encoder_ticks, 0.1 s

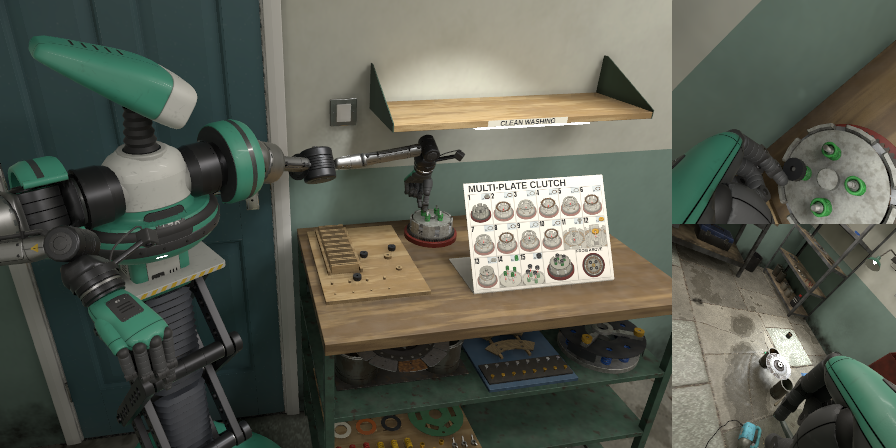R joints 112 71 -98 124 69 -63 48, 485 -203 278, 13 2 -99, 97 21 13, 5, tips 15 32 125, 16 61 126, 7 43 74, -10 40 66, -21 39 59. L joints -25 66 58 55 32 -98 87, 120 825 114, 16 -13 -98, 81 -56 20, 26, tips 15 -18 125, 15 -74 125, 7 -44 74, -10 -40 66, -21 -39 60. Torso joints 314. Base. Camera 1076 -389 801, -67 59 -44, 66 75 0
3326,2856,938,3464,2834,1334,2590,5,15,32,125,16,61,126,7,43,74,-10,40,66,-21,39,59,1761,2802,2706,2670,2410,930,3036,26,15,-18,125,15,-74,125,7,-44,74,-10,-40,66,-21,-39,60,314,0,0,2048

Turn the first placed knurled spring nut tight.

3327,2851,939,3464,2833,1332,2594,5,15,33,125,16,61,126,6,43,74,-10,40,66,-21,39,59,1779,2824,2680,2612,2420,961,3018,27,16,-18,125,15,-75,125,7,-44,75,-10,-40,66,-21,-39,60,314,0,0,2048
